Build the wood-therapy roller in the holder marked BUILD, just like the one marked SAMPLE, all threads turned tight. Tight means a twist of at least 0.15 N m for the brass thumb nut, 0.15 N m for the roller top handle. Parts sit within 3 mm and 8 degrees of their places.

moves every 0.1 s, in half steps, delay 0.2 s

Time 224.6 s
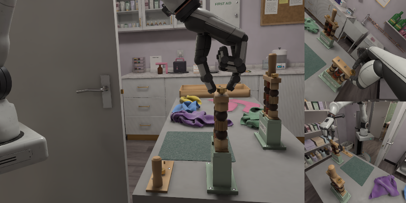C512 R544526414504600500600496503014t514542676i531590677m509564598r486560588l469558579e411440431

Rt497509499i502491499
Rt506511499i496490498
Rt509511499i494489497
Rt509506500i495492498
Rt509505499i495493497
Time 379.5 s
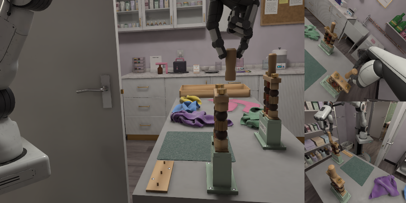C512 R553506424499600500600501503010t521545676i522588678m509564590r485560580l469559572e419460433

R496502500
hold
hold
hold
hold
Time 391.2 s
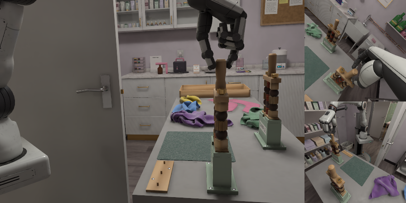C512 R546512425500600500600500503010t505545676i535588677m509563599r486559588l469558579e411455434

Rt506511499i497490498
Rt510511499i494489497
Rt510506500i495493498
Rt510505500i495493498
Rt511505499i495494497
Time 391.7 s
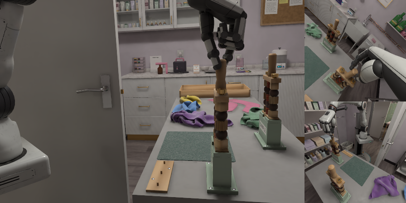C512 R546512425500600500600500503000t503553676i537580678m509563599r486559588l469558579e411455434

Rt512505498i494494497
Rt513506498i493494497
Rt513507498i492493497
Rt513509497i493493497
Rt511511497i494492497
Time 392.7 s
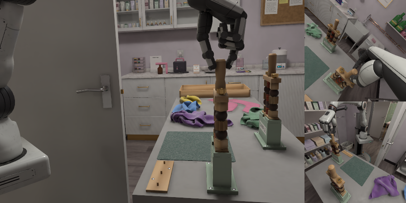C512 R546512425500600500600500503012t519543676i522590678m509563599r486559588l469558579e411455434

Rt488501500i511498500
Rt483507500i515493500
Rt485510500i514491500
Rt494510500i507491499
Rt503510499i499491498
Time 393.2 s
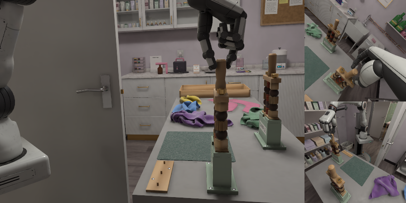C512 R546512425500600500600500503004t500548676i540584678m509563599r486559588l469558579e411455434

Rt509511499i494489497
Rt510507500i494492498
Ri495494498
Rt509504500i495495498
Rt510504499i495495498
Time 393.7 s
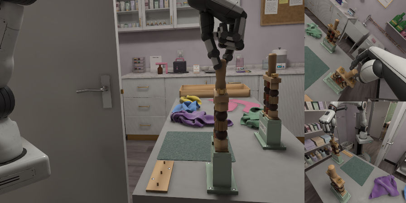C512 R546512425500600500600500503000t504554677i536580678m509563599r486559588l469558579e411455434

Rt511504498i494495497
Rt512505497i493494497
Rt512507497i493494497
Rt512509497i494492497
Rt511511497i496492497
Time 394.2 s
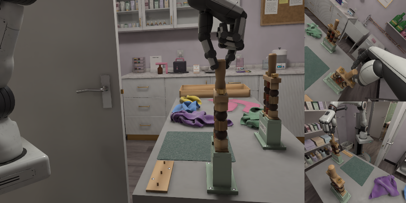C512 R546512425500600500600500503007t512546677i528585678m509563599r486559588l469558579e411455434

Rt505500500i496502500
Rt502498499i498504500
Rt501496499i499505500
Rt498497499i502503499
Rt491500500i508500500
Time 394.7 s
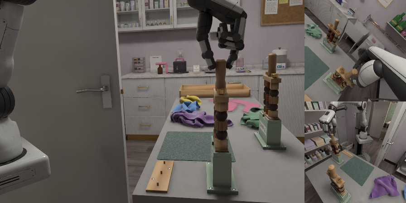C512 R546512425500600500600500503013t519543676i522591678m509563599r486559588l469558579e411455434

Rt485505500i514495500
Rt484509500i516491500
Rt490510500i510491500
Rt499510500i502491499
Rt506511500i495490498
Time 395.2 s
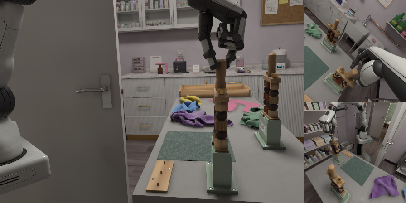C512 R546512425500600500600500503004t501548676i540584678m509563599r486559588l469558579e411455434

Rt510511499i494489497
Rt509505500i495493498
Rt510505500i495494498
Rt511505499i495494497
R498500500t512505498i494494497
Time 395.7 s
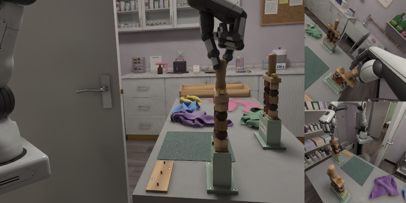C512 R546512425500600500600500503000t504552677i536581678m509563599r486559588l469558579e411455434

Rt513506497i493494496
Rt514507497i493494497
Rt513509497i493493497
Rt512511497i495492497
Rt510512497i496491497
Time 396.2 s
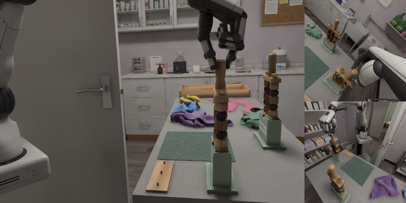C512 R546512425500600500600500503008t513545677i527586678m509563599r486559588l469558579e411455434

Rt504500500i498502500
Rt502497499i499505500
Rt500496499i501504500
Rt495498500i506502500
Rt487503500i512497500
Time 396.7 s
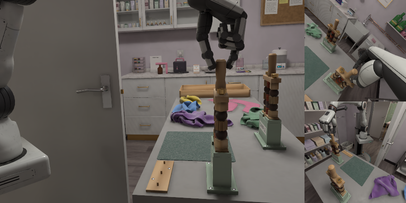C512 R546512425500600500600500503014t519542676i522591678m509563599r486559588l469558579e411455434

Rt483508500i515493500
Rt486510500i513491500
Rt495510500i505491499
Rt504511499i497490498
Rt510511499i494489497
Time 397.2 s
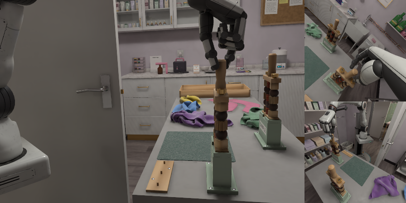C512 R546512425500600500600500503002t500550676i541583678m509563599r486559588l469558579e411455434

Rt511506500i495493498
Rt510505500i496494498
Rt510505499i495494498
Rt511505498i494494497
Rt512506498i493494497
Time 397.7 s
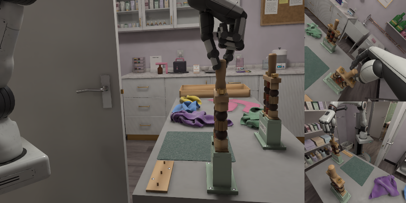C512 R546512425500600500600500503000t505552677i536581678m509563599r486559588l469558579e411455434

Rt513507498i493494497
Rt513509497i493493497
Rt513510497i494492497
Rt512512497i496491497
Rt506501500i497502500
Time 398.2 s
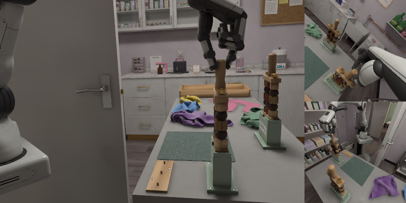C512 R546512425500600500600500503009t514544677i525586678m509563599r486559588l469558579e411455434

Rt503498499i499504500
Rt501497499i500505500
Rt497498499i503503499
Rt490501500i510499500
Rt484506500i514494500
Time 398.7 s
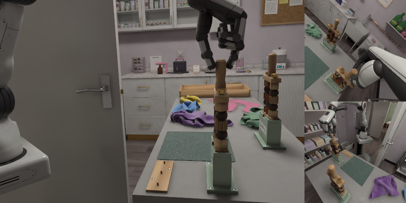C512 R546512425500600500600500503015t518541676i523592678m509563599r486559588l469558579e411455434

Rt484509500i514491500
Rt491510500i508491500
Rt501510500i501491499
Rt508511499i495489497
Rt510510499i494489497
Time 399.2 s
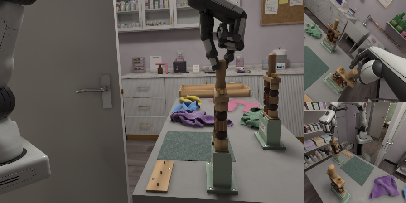C512 R546512425500600500600500503000t501552676i540581678m509563599r486559588l469558579e411455434

Rt510506500i495493498
Rt510505500i495494498
Rt512505499i495495497
Rt513505498i494495497
Rt514506497i493494496
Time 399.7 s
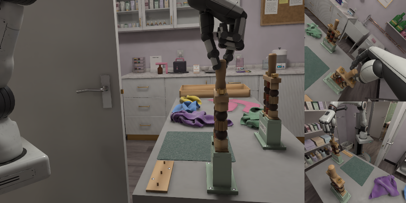C512 R546512425500600500600500503000t505551677i535582678m509563599r486559588l469558579e411455434

Rt514507497i493493496
Rt513509497i493492497
Rt512511497i495491497
hold
Rt502499500i498502500
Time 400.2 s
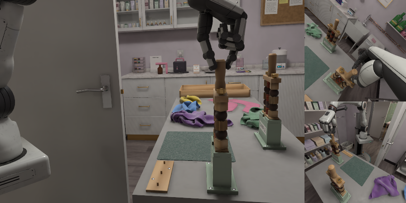C512 R546512425500600500600500503009t517545677i524587678m509563599r486559588l469558579e411455434

Rt500496499i499505500
Rt498496499i501505500
Rt493499500i507501500
Rt486504500i513497500
Rt483509500i515492500
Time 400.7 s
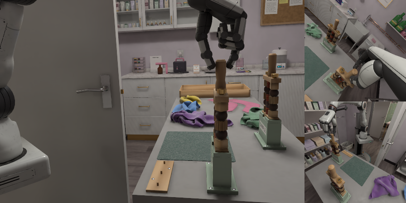C512 R546512425500600500600500503015t515541676i527592678m509563599r486559588l469558579e411455434

Rt488510500i511491500
Rt497510500i503491499
Rt506511499i497490498
Rt510511499i494489497
Rt510506500i495493498
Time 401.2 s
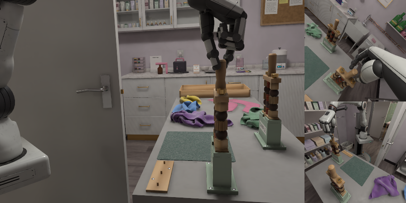C512 R546512425500600500600500503000t502553676i539580677m509563599r486559588l469558579e411455434

Rt510505500i495493498
Rt511505499i495494497
Rt512506498i494494497
Rt512506498i493494497
Rt513507498i493493497
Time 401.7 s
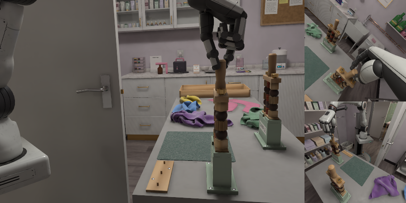C512 R546512425500600500600500503002t507550677i534583678m509563599r486559588l469558579e411455434

Rt512509497i493492497
Rt512510497i495492497
Rt510512496i496491496
Rt504500499i497502499
Rt501497499i499504500
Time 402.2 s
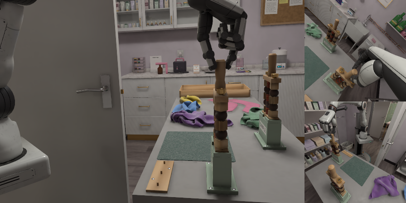C512 R546512425500600500600500503010t518544677i523587678m509563599r486559588l469558579e411455434

Rt500496499i500505500
Rt496498500i505503500
Rt489502500i511499500
Rt483507500i515493500
Rt485510500i514490500
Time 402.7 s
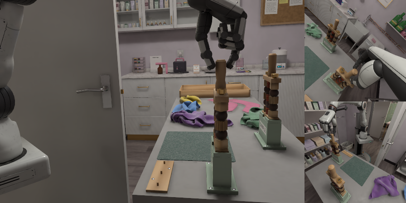C512 R546512425500600500600500503014t511542676i530591678m509563599r486559588l469558579e411455434

Rt493510500i507491500
Rt503510500i499491499
Rt509511499i494489497
Rt510506500i494492498
Rt509504500
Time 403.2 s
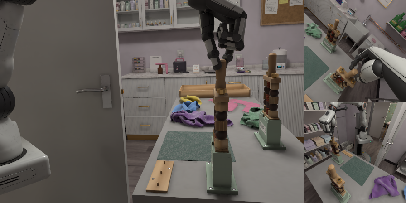C512 R546512425500600500600500503000t504555676i538579678m509563599r486559588l469558579e411455434

Rt510504499i496494497
Rt510505499i495495497
Rt511505498i494495497
Rt512506498i493494497
Rt512507497i492493497
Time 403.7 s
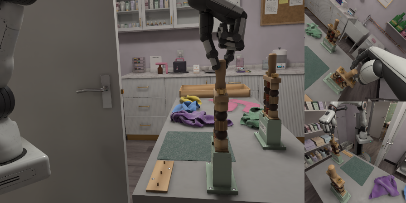C512 R546512425500600500600500503002t508550677i533583678m509563599r486559588l469558579e411455434

Rt512509497i493492497
Rt511510497i495491497
Rt505500500i496501500
Rt503499499i498503499
Rt501497499i499505499
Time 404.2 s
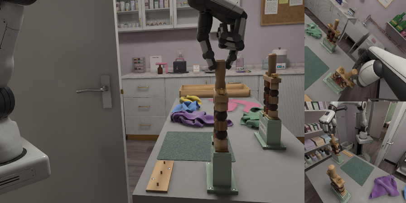C512 R546512425500600500600500503010t518544677i523587678m509563599r486559588l469558579e411455434

Rt498497499i502504499
Rt491500500i508501500
Rt485505500i514496500
Rt484509500i516491500
Rt490510500i510490500
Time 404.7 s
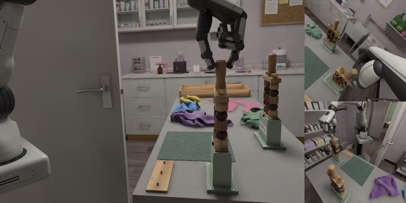C512 R546512425500600500600500503014t510542676i530591678m509563599r486559588l469558579e411455434

Rt499510500i502491500
Rt507511499i496490498
Rt510511499i494489497
Rt510506500i495493498
Rt510505500i495494498
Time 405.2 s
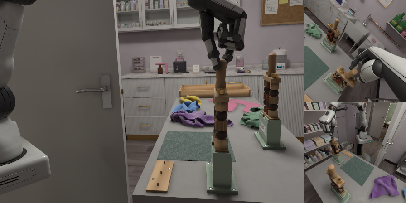C512 R546512425500600500600500503000t503554676i538580678m509563599r486559588l469558579e411455434

Rt511505499i495494497
Rt512505498i494494497
Rt512506498i493494497
Rt513507497i493493496
Rt513509497i493493497
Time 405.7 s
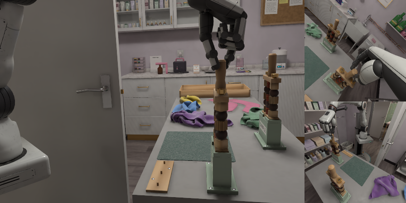C512 R546512425500600500600500503004t508548677i532584678m509563599r486559588l469558579e411455434

Rt512510497i494492497
Rt510512497
Rt504500500i497502500
Rt502497499i499505500
R496498502t500496499i501504500
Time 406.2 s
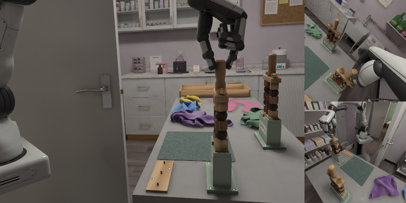C512 R546512425500600500600500503010t518544677i522588678m509563599r486559588l469558579e411455434

Rt494498500i506502500
Rt487503500i512497500
Rt483508500i515493500
Rt487510500i513491500
Rt495510500i505491499
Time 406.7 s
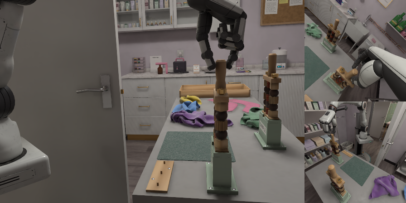C512 R546512425500600500600500503011t506544676i534589678m509563599r486559588l469558579e411455434

Rt505511499i498490498
Rt510511499i494489497
R498498500t511506500i495493498
Rt510505500i495494498
Rt510505499i495494497
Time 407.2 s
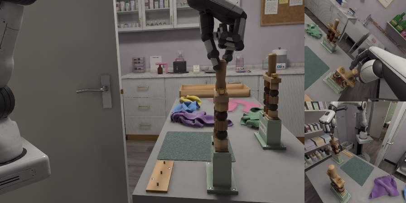C512 R546512425500600500600500503000t503553676i537580678m509563599r486559588l469558579e411455434

Rt511506498i494494497
Rt512506498i494494497
Rt513507498i493494497
Rt513508497i493493497
Rt513510497i494492497
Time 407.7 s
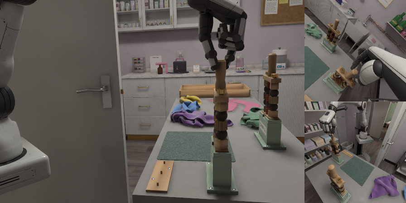C512 R546512425500600500600500503006t510547677i531585678m509563599r486559588l469558579e411455434

Ri495491497
Rt505500500i496501500
Rt502498499i498504500
Rt501496499i500505499
Rt497498499i503503499
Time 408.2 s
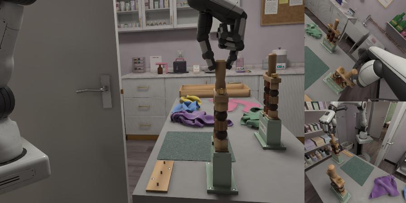C512 R546512425500600500600500503012t518543677i522589678m509563599r486559588l469558579e411455434

Rt490501500i510499500
Rt485506500i515494500
Rt485510500i515491500
Rt491510500i508491500
Rt500510500i500491499
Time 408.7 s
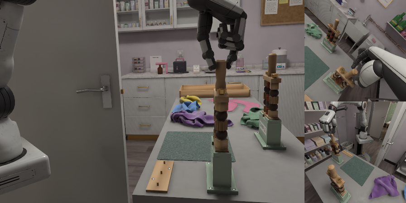C512 R546512425500600500600500503008t504546676i537587678m509563599r486559588l469558579e411455434

Rt508511499i495489498
Rt510510499i494490497
Rt510506500i495493498
Rt510505500i495494498
Rt512505499i495495497
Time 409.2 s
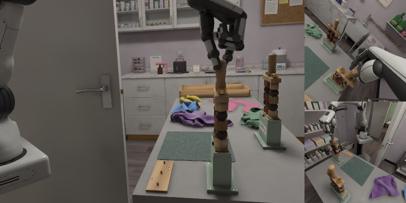C512 R546512425500600500600500503000t503553676i537580678m509563599r486559588l469558579e411455434

Rt512505498i494494497
Rt513506497i493494496
Rt514507497i493493497
Rt513509497i493492497
Rt512511497i495491497
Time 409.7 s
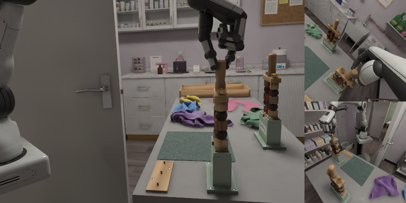C512 R546512425500600500600500503007t511546676i529585678m509563599r486559588l469558579e411455434

Ri497491497
Rt503500500i498503500
Rt502497499i500505500
Rt499497500i501504500
Rt493499500i507501500
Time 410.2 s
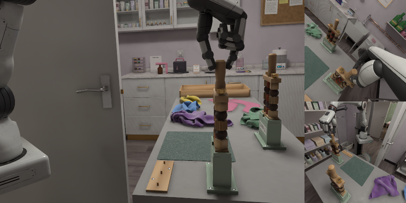C512 R546512425500600500600500503013t518543677i522590678m509563599r486559588l469558579e411455434

Rt486504500i513497500
R498500500t484509500i516492500
Rt488510499i511491499
Rt497510499i503491499
Rt505510499i496490498
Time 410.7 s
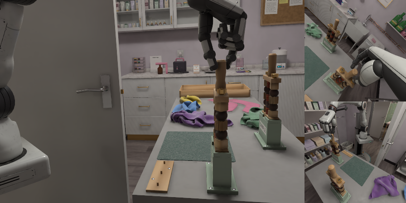C512 R546513425500600500600500503004t502548677i539585678m509563599r486559588l469558579e411455434

Rt509511499i494489497
Rt510506500i495493498
Rt510506500i496494498
Rt511505500i495494498
Rt512505499i495494497
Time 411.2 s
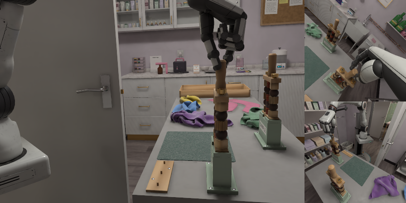C512 R546512425500600500600500503000t504553676i536581678m509563599r486559588l469558579e411455434

Rt513505498i493494497
Rt514507497i493494496
Rt514508497i493493497
Rt513510497i494492497
Rt511511497
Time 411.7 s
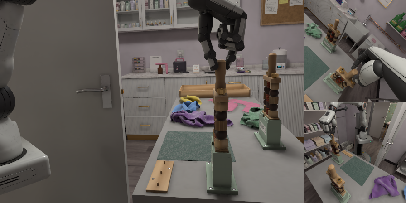C512 R546513425500600500600500503009t514545677i526587678m509563599r486559588l469558579e411455434

Rt504500500i497501500
Rt502497500i499504500
Rt500496500i500505500
Rt495498499i504503499
Rt488502500i510499500
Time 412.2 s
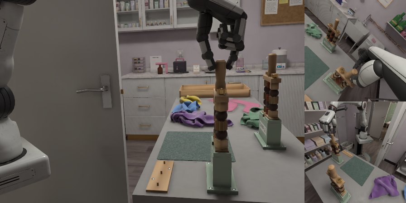C512 R546513425500600500600500503014t519542677i522591678m509563599r486559588l469558579e411455434

Rt484507500i515493500
Rt485510500i514491500
Rt493510499i507491499
Rt503510499i499491499
Rt509511499i494489498
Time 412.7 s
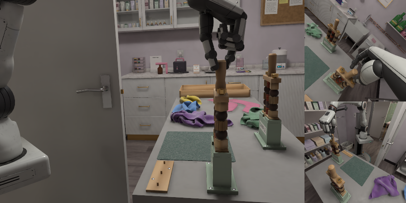C512 R546513425500600500600500503002t500550676i540583678m509563599r486559588l469558579e411455434

Rt511507500
Rt510506500i495493498
Rt510506499i495494497
Rt511506499i494494497
Rt513506498i494494496
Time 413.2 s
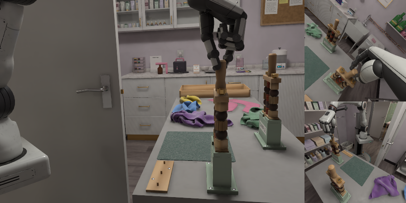C512 R546512425500600500600500503000t504552677i536581678m509563599r486559588l469558579e411455434

Rt514507498i493493497
Rt514508497i493492496
Rt513509497i494491497
Ri496491497
Rt504500499i496501500
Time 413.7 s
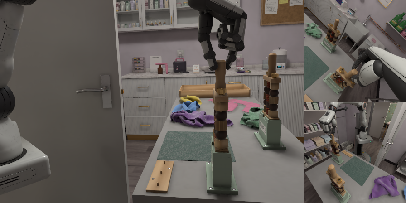C512 R546513425500600500600500503009t515545677i526587678m509563599r486559588l469558579e411455434

Rt502498499i498503500
Rt501496500i499505500
Rt498497500i502504500
Rt492500500i509501500
Rt485505500i514496500
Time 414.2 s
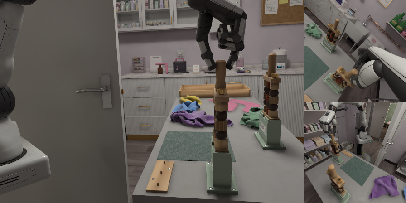C512 R546513425500600500600500503015t518541676i523592678m509563599r486559588l469558579e411455434

Rt484510500i515491500
Rt490510500i510491500
Rt499510499i502491498
Rt507511499i496489497
Rt509511499i493489497
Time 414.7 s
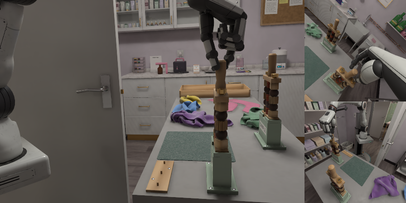C512 R546513425500600500600500503000t501551676i540582678m509563599r486559588l469558579e411455434

Rt510506500i495493498
Ri495494498
Rt511505499i495494497
Rt512506498i494495497
Rt512506498i493494497
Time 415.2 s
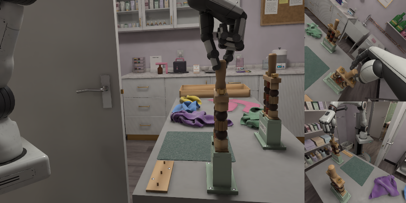C512 R546512425500600500600500503000t505551677i535581678m509563599r486559588l469558579e411455434

Rt513507497i493493497
Rt512509497i493492497
Rt512510497i495491497
Ri497491497
Rt503500499i497502500
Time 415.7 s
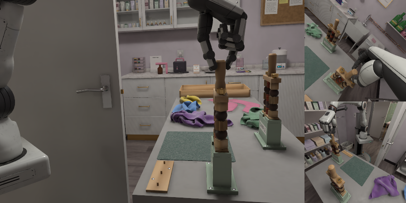C512 R546513425500600500600500503009t516544677i524586678m509563599r486559588l469558579e411455434

Rt501497499i499505500
Rt500497499i501505500
Rt494498500i506502500
Rt487503500i512498500
Rt483508500i515493500
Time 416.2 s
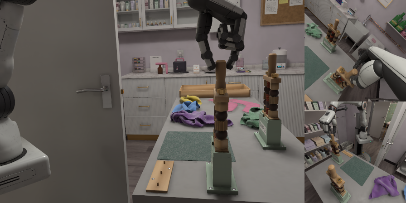C512 R546513425500600500600500503015t518541676i524592678m509563599r486559588l469558579e411455434

Rt486510500i512491500
Rt495510500i505491499
Rt505510499i498490498
Rt510511499i494489497
Rt511506500i495493498
